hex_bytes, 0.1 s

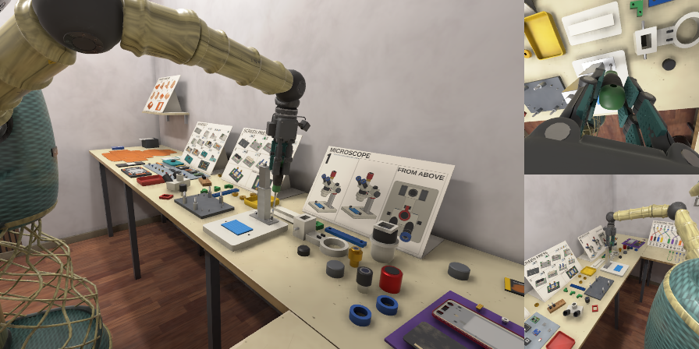R 55 182 805, -8 99 9, 19 10 -98, 31. Base. Camera 393, 0 25 97, 100 -2 0

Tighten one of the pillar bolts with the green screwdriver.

7EE7F28047EC7FBA3ED66800800800
